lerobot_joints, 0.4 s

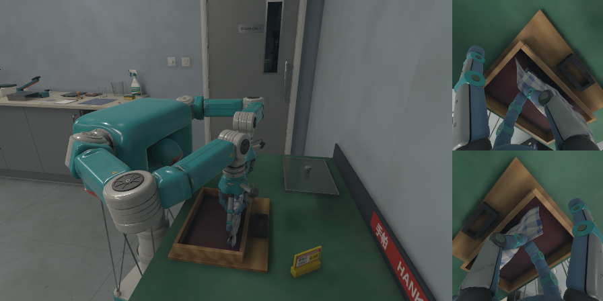R joints 81 49 -62 106 91 -97 -117, 441 -157 149, 1 -1 -100, -98 -19 -1, 0, tips 0 -10 121, 75 0 122, 0 3 120, -76 0 122. L joints 89 36 -69 105 -87 94 97, 402 65 146, 0 1 -100, 98 18 0, 0, tips 0 2 124, 78 0 121, 0 -10 124, -76 0 122. Torso joints 394. Base. Camera 640 -738 604, -33 86 -39, 93 36 0
{"right_j1.pos": 81.0, "right_j2.pos": 48.6, "right_j3.pos": -62.1, "right_j4.pos": 105.9, "right_j5.pos": 90.8, "right_j6.pos": -97.3, "right_j7.pos": -117.3, "right_grip.pos": 0, "right_thumb_x.pos": 0.0, "right_thumb_y.pos": -10.2, "right_thumb_z.pos": 121.4, "right_index_x.pos": 75.3, "right_index_y.pos": 0.0, "right_index_z.pos": 121.7, "right_middle_x.pos": 0.0, "right_middle_y.pos": 3.0, "right_middle_z.pos": 119.6, "right_ring_x.pos": -75.6, "right_ring_y.pos": 0.0, "right_ring_z.pos": 121.5, "left_j1.pos": 88.9, "left_j2.pos": 36.2, "left_j3.pos": -68.7, "left_j4.pos": 105.0, "left_j5.pos": -86.9, "left_j6.pos": 93.9, "left_j7.pos": 97.0, "left_grip.pos": 0, "left_thumb_x.pos": 0.0, "left_thumb_y.pos": 1.8, "left_thumb_z.pos": 123.9, "left_index_x.pos": 78.2, "left_index_y.pos": 0.0, "left_index_z.pos": 121.2, "left_middle_x.pos": 0.0, "left_middle_y.pos": -10.4, "left_middle_z.pos": 123.9, "left_ring_x.pos": -75.7, "left_ring_y.pos": 0.0, "left_ring_z.pos": 122.1, "t1.pos": 393.5, "forward.pos": 0.0, "left.pos": 0.0, "turn_left.pos": 0.0}

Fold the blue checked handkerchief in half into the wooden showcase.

{"right_j1.pos": 76.1, "right_j2.pos": 49.8, "right_j3.pos": -64.0, "right_j4.pos": 112.4, "right_j5.pos": 86.8, "right_j6.pos": -94.1, "right_j7.pos": -113.8, "right_grip.pos": 0, "right_thumb_x.pos": 0.0, "right_thumb_y.pos": -5.2, "right_thumb_z.pos": 118.5, "right_index_x.pos": 75.2, "right_index_y.pos": 0.0, "right_index_z.pos": 121.7, "right_middle_x.pos": 0.0, "right_middle_y.pos": -1.5, "right_middle_z.pos": 117.4, "right_ring_x.pos": -76.0, "right_ring_y.pos": 0.0, "right_ring_z.pos": 121.1, "left_j1.pos": 85.2, "left_j2.pos": 35.2, "left_j3.pos": -71.5, "left_j4.pos": 110.3, "left_j5.pos": -91.4, "left_j6.pos": 90.7, "left_j7.pos": 102.2, "left_grip.pos": 0, "left_thumb_x.pos": 0.0, "left_thumb_y.pos": -7.9, "left_thumb_z.pos": 118.3, "left_index_x.pos": 78.2, "left_index_y.pos": 0.0, "left_index_z.pos": 121.2, "left_middle_x.pos": 0.0, "left_middle_y.pos": 4.2, "left_middle_z.pos": 116.2, "left_ring_x.pos": -75.6, "left_ring_y.pos": 0.0, "left_ring_z.pos": 122.1, "t1.pos": 393.6, "forward.pos": 0.0, "left.pos": 0.0, "turn_left.pos": 0.0}
